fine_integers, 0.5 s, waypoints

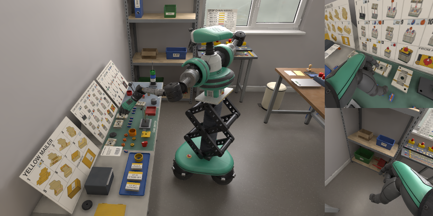R 480 -401 322, 30 24 -92, 62 -78 0, 43, tips 15 7 124, 15 86 125, 6 44 74, -10 40 66, -21 39 60. L 407 557 90, 35 -4 -94, -11 -99 0, 42, tips 15 -7 124, 15 -86 126, 6 -44 74, -10 -40 66, -21 -39 59. Base. Camera -600 1348 942, 53 -65 -55, -78 -63 -1
47995,-40056,32158,-27901,-9770,-5643,4251,1536,730,12438,1489,8589,12550,641,4375,7394,-1010,4000,6617,-2114,3887,5968,40701,55739,9045,30667,-1628,5527,4221,1513,-746,12417,1492,-8567,12562,626,-4367,7385,-999,-4035,6589,-2114,-3899,5944,0,0,0

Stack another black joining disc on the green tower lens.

48022,-40070,32135,-27918,-9741,-5642,4224,1536,721,12439,1493,8554,12548,643,4383,7349,-1016,3994,6612,-2154,3879,5968,34934,71996,5487,31030,479,5394,4214,1516,-805,12419,1494,-8563,12561,628,-4368,7395,-997,-4078,6571,-2082,-3897,5941,-5,-6,-4
